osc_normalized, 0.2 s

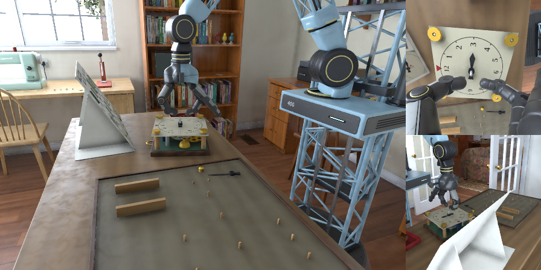R 587 -146 119, 0 0 -100, -94 35 0, 25, tips 0 -25 159, 30 125 157, 0 22 160, -30 124 157. Base. Camera 912 663 396, -42 -83 -38, -89 45 2

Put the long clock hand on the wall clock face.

[-0.037, 0.215, 0.065, -0.002, -0.006, -0.323, 0.69, 0.000, 0.000, 0.000, 0.000, 0.000, 0.000, 0.000, 0.000, 0.000, 0.000, 0.000, 0.000, 0.000, 0.000, 0.000]
